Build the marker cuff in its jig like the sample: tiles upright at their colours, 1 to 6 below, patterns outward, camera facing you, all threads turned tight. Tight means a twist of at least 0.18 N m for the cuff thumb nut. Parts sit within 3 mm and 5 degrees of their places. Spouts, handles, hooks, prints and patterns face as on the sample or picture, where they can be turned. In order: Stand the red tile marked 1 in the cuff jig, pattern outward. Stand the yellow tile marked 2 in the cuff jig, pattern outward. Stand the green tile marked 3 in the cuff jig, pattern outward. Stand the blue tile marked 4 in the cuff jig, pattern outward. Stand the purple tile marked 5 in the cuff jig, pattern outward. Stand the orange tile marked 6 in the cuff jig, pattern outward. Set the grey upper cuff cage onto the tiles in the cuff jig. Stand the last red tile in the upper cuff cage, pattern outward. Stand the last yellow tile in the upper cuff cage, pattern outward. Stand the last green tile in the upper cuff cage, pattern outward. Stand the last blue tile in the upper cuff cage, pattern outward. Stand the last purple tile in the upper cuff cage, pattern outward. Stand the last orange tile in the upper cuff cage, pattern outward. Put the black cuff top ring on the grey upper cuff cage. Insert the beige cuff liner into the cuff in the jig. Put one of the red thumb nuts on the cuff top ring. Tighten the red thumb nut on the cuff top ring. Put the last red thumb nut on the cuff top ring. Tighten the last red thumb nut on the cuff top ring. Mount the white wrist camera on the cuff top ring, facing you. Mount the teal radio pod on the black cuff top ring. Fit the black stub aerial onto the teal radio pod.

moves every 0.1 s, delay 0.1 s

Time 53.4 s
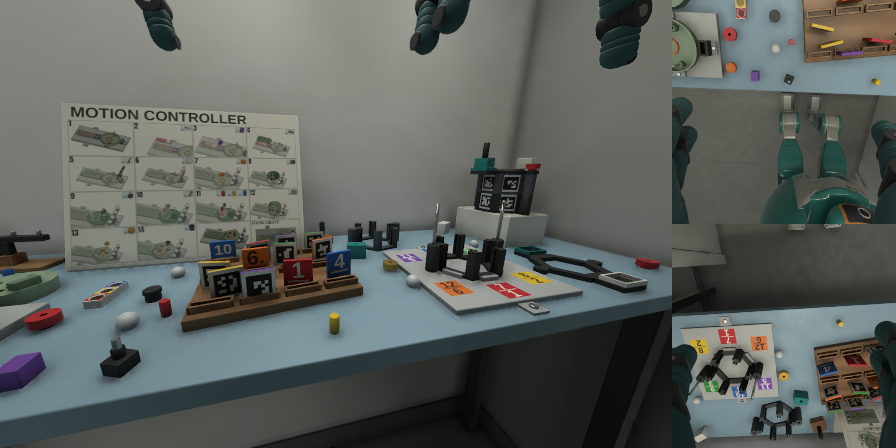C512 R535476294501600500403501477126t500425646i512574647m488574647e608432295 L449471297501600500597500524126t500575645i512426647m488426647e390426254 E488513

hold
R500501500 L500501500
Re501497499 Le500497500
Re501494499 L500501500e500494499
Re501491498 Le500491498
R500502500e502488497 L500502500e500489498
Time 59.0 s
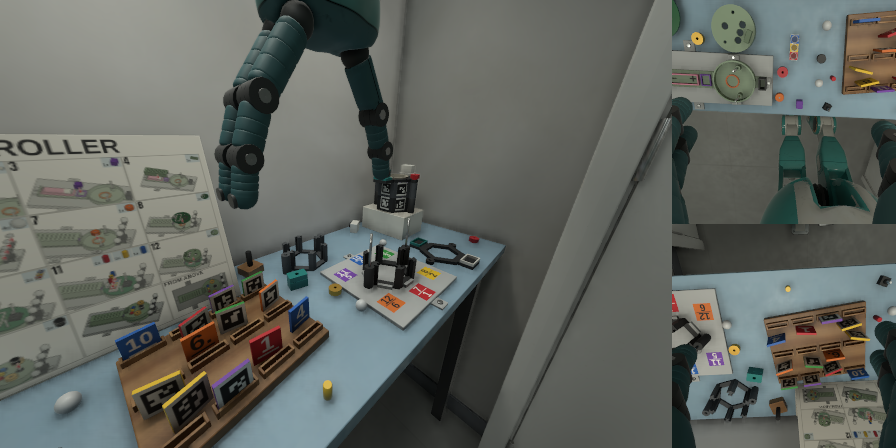C521 R499505301500600500426500433126t500425646i512574647m488574647e569438331 L422490262501600500574499568126t500575645i512426647m488426647e402430191 E458521

B512516501
B507510501
hold
hold
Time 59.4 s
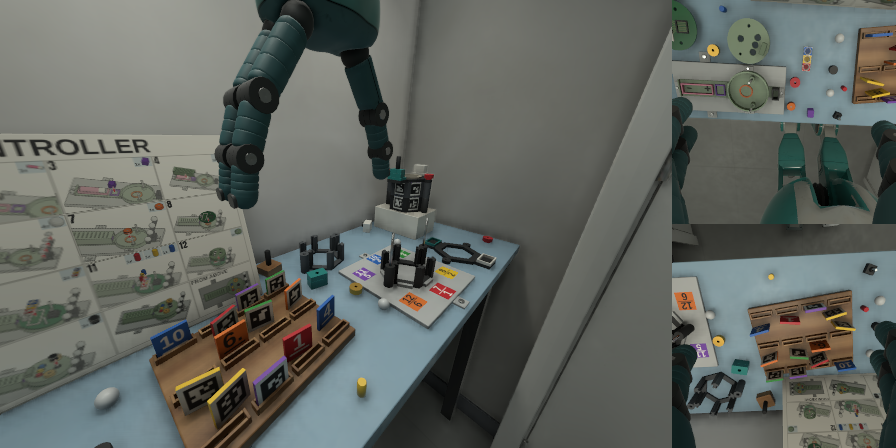C521 R495507302501600500426500433126t500425646i512574647m488574647e563439331 L418491263501600500574499568126t500575645i512426647m488426647e396431192 E458521

hold
hold
hold
hold
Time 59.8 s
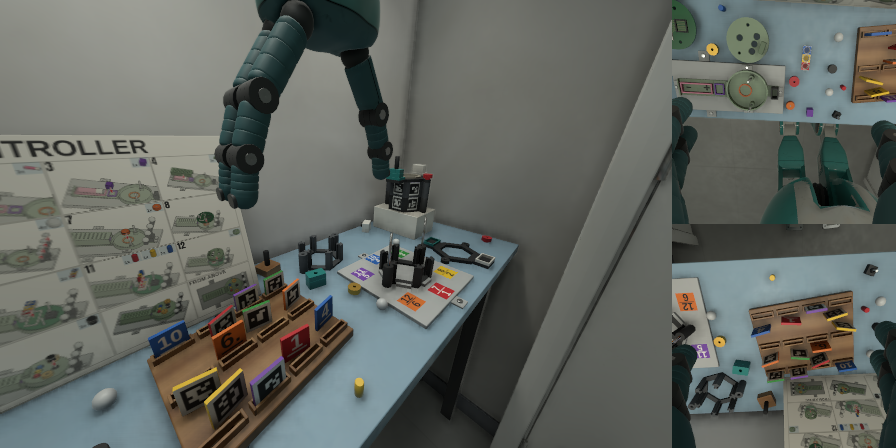C521 R495507302500600500426500433126t500425646i512574647m488574647e563440331 L418491263500600500574500568126t500575645i512426647m488426647e395431192 E458521

hold
hold
R497497503500486500500t500505500i500495500m500495500
R492494505500470500500t500512500i500488500m500488500
R490495507500460500500t500511500i500489500m500489500
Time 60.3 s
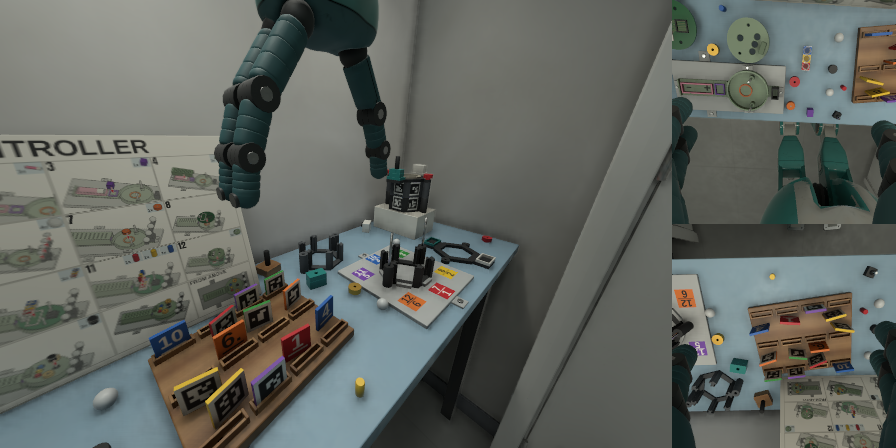C521 R494506302500600500432500427126t500426646i512572647m488572647e563440331 L418491263500600500574500568126t500575645i512426647m488426647e396431192 E458521

R489498508500455500500t500510499i500490499m500490499e492505503
R489502509500453501500t500507499i500490499m500490499e491505502
R488507508500453501500t500506500i500489500m500489500e491507503
R489519508501456501500t500506500i500488500m500488500
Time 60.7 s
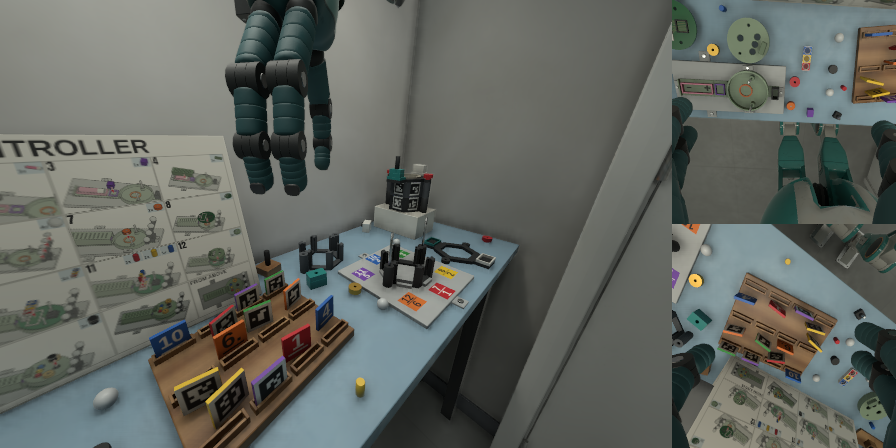C521 R490505306500600500491500400100t500440645i512557647m488557647e559442332 L418491263500600500574500568126t500575645i512426647m488426647e396431192 E458521

R490532507501461501500t500506500i500487500m500487500
R493542505500471500500t500507500i500488500m500488500
R495547504500479500500t500508500i500488500m500488500
R497548503500486501500t500509500i500488500m500488500e492521504
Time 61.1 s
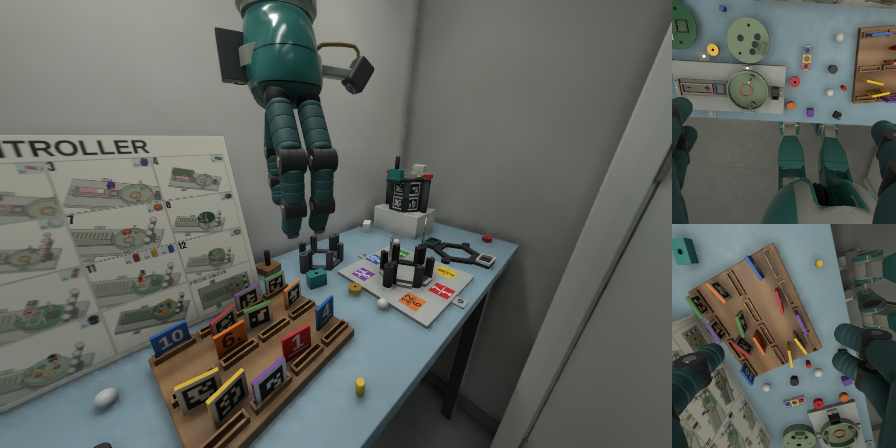C521 R485518309501600500547499411078t500447645i512543646m488543646e554450335 L418491263501600500574500568126t500575645i512426647m488426647e396431192 E458521

R497548501500492501500t500509500i500488500m500488500e492521504
R498546501501495501500t500509500i500488500m500488500
R499542501t500510500i500488500m500488500
R499532500500499500500t500512500i500488500m500488500
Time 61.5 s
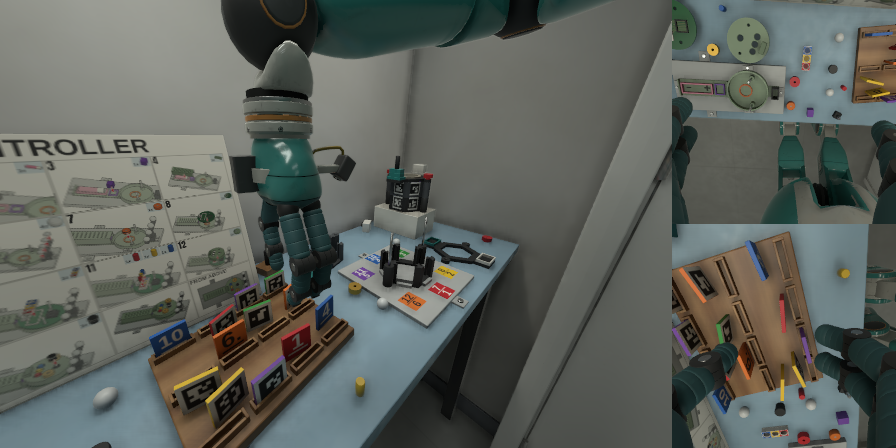C521 R484540310500600500560500420054t500458646i512529647m488529647e551461337 L418491263501600500574500568126t500575645i512426647m488426647e395431192 E458521

R500522500t500512500i500495500m500495500
R500511500t500512500i500495500m500495500
Rt500512500i500497500m500497500
Rt500503499i500497499m500497499
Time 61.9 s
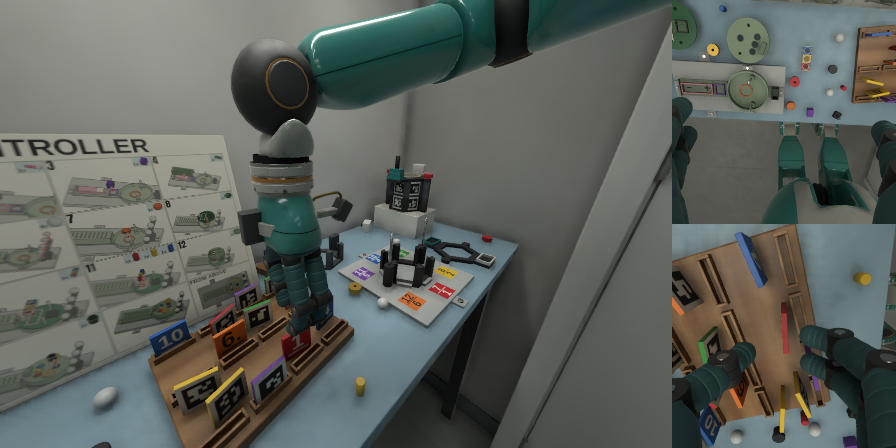C521 R484550310501600500561500421030t500472646i512519647m488519647e549467337 L418491263500600500574500568126t500575645i512426647m488426647e395431192 E458521

Rt500513495i500488496m500488496
Rt500504500i500499500m500499500
Rt500512496i500492497m500492497
R500501500t500498502i500505502m500505502
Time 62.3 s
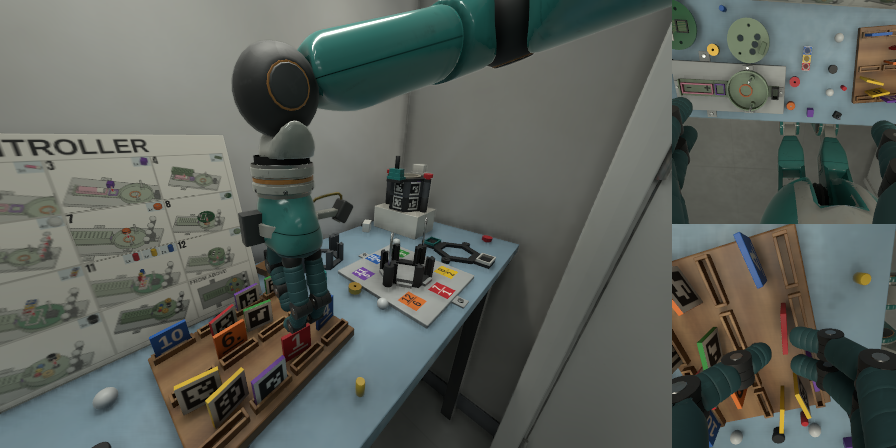C521 R484550310501600500561500421011t500484643i512512645m488512645e549467337 L418491263501600500574500568126t500575645i512426647m488426647e395431192 E458521

R500505500t500503499i500498499m500498499
R500510500t500496503i500505502m500505502
R500513500
R500513499
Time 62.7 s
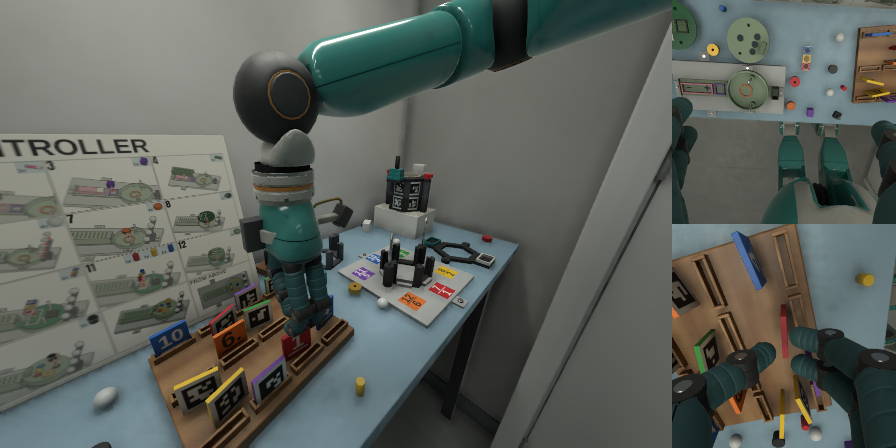C521 R484553310501600500561500421010t500485644i512512645m488512645e548468337 L418491263501600500574500568126t500575645i512426647m488426647e395431192 E458521

R500511500
R500509500
R500505500
R500502500
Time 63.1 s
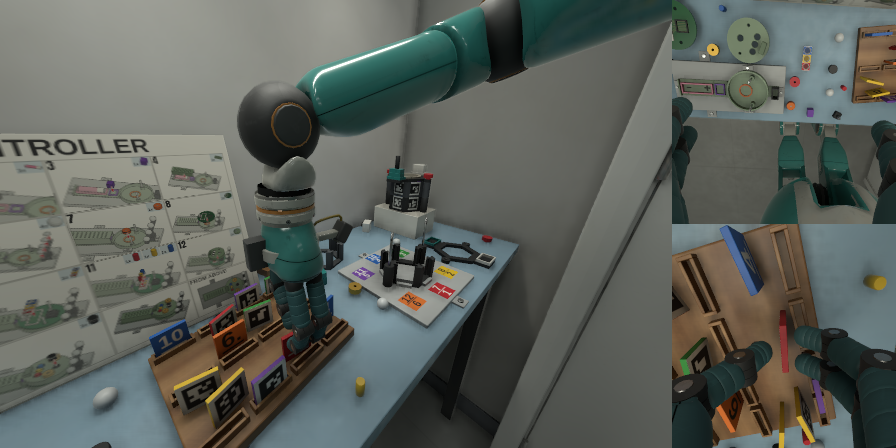C521 R484558309501600500561500421016t500483646i512515646m488515646e548471337 L418491263501600500574500568126t500575645i512426647m488426647e395431192 E458521

hold
hold
Rt500505500i500496500m500496500
hold
Rt500506500i500495500m500495500
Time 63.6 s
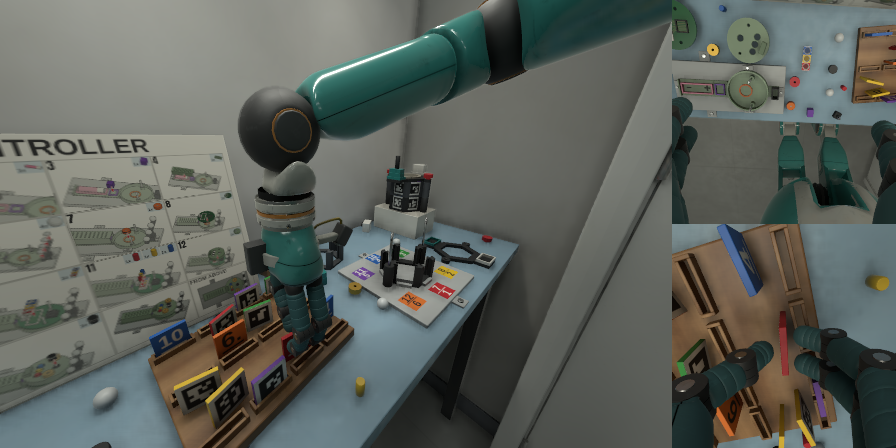C521 R484558309501600500561500421012t500485646i512514646m488514646e548471337 L418491263501600500574500568126t500575645i512426647m488426647e395431192 E458521

Rt500505500i500495500m500495500
Rt500505500i500495500m500495500
Rt500505500i500495500m500495500
Rt500506497i500496498m500496498
Rt500519489i500486493m500486493
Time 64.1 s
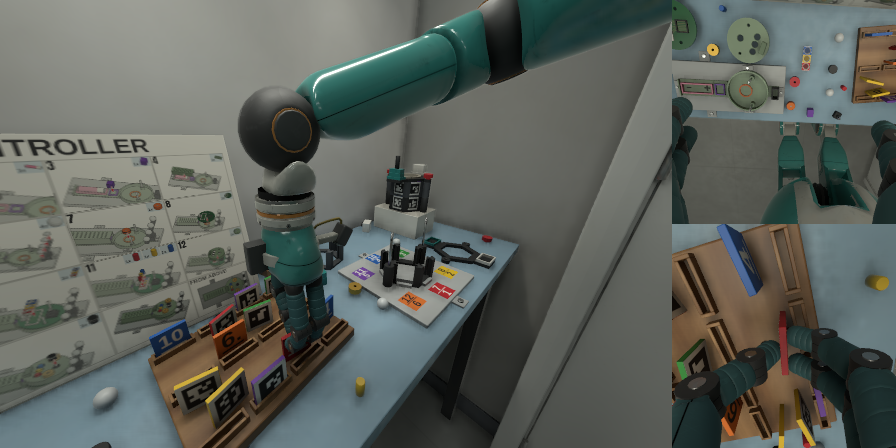C521 R484558309501600500561500421002t500490646i512509647m488509647e548471337 L418491263501600500574500568126t500575645i512426647m488426647e395431192 E458521

Rt500529480i500478487m500478487
Rt500531479i500475486m500475486
hold
hold
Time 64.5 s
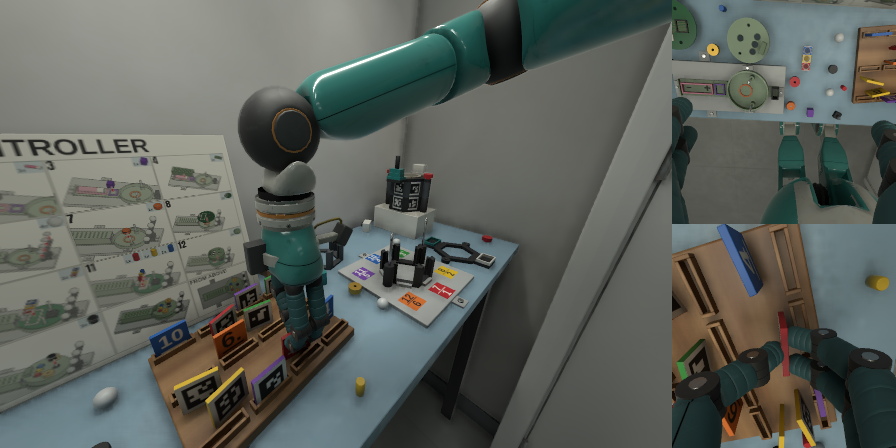C521 R484558309501600500561500421000t500493645i512508646m488508646e548471337 L418491263501600500574500568126t500575645i512426647m488426647e395431192 E458521

R500490500
R500479500501501500500
R502467502501504500500
R506459504500508500500e513473499
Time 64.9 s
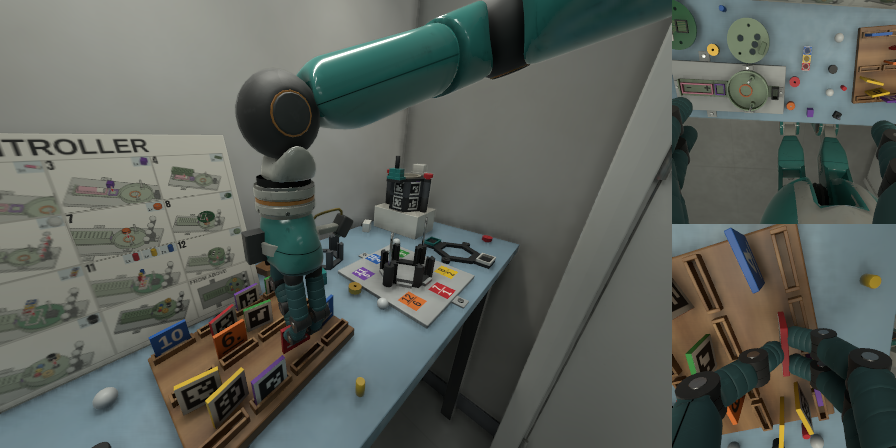C521 R484553309500600501560500420000t500493644i512508646m488508646e548469337 L418491263501600500574500568126t500575645i512426647m488426647e395431192 E458521

R512456508500516500500
R518457513500526500500
R524464518500536500500
R528471521500543500500
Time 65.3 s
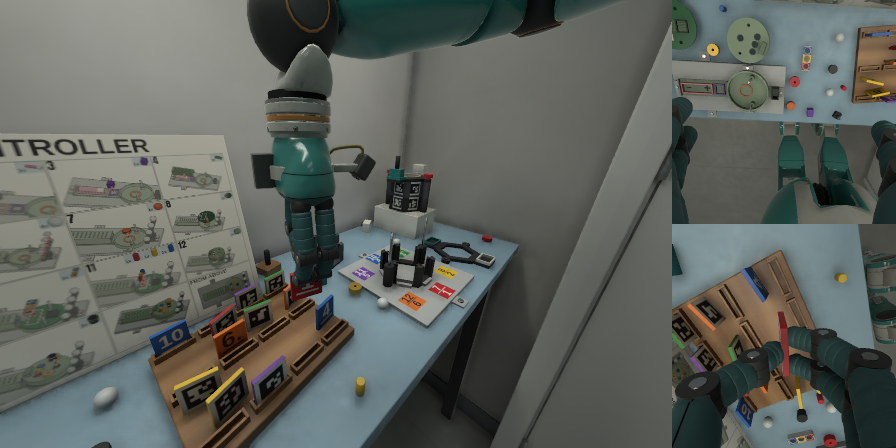C521 R489535313500600501538501408000t500493644i512508646m488508646e558457336 L418491263501600500574499568126t500575645i512426647m488426647e396431192 E458521

R530479523500547500500
R531485524500548501500e539487487
R531491524500548501500e537489486
R531494523500548501500
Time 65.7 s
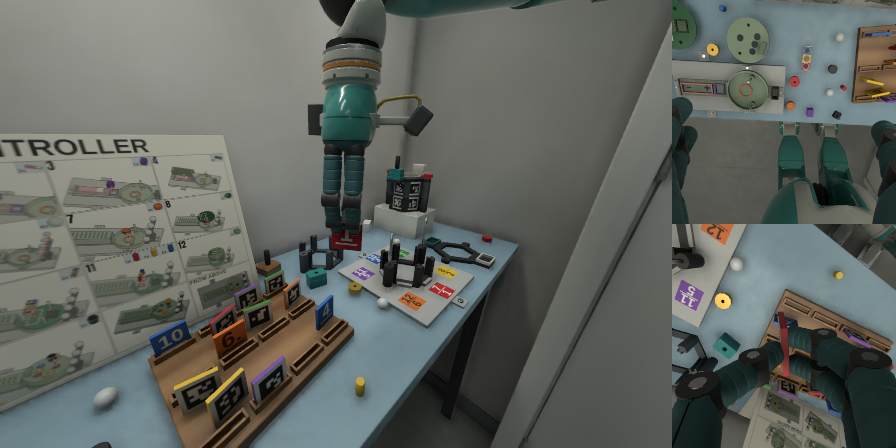C521 R502525323499600502470502405000t500493644i512508646m488508646e575451332 L418491263501600500574500568126t500575645i512426647m488426647e396431192 E458521

R532499524500549501500
R531500525500549501500
R531502524500549501500
R531504523500548502500
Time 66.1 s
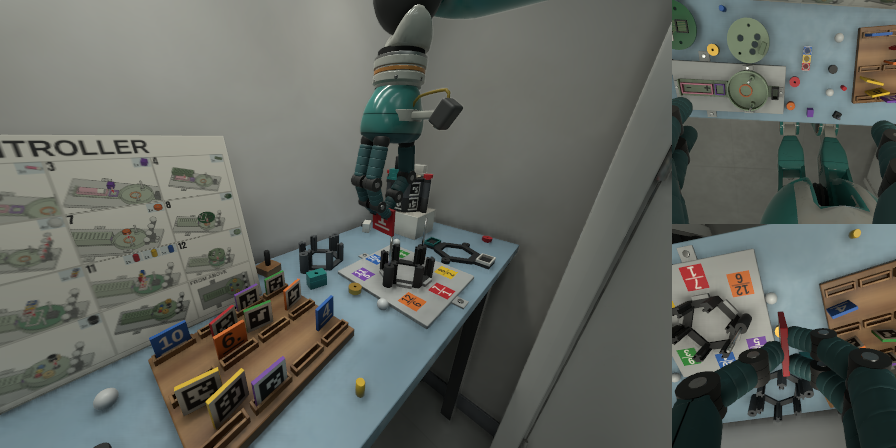C521 R517523334499600503413501451000t500493644i512508646m488508646e590449325 L418491263501600500574500568126t500575645i512426647m488426647e396431192 E458521

R531507524500548502500
R531510524500549502500
R530516524500548502500
R529522523500546502500
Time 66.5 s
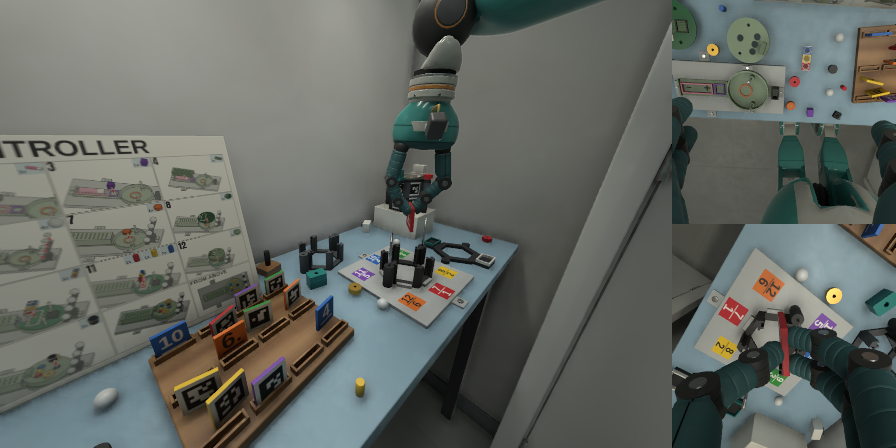C521 R531526344499600504403498523000t500493644i512508646m488508646e600448319 L418491263501600500574499568126t500575645i512426647m488426647e396431192 E458521

R524531518500537502500
R516535513500526502500
R508531507500514501500
R502522502
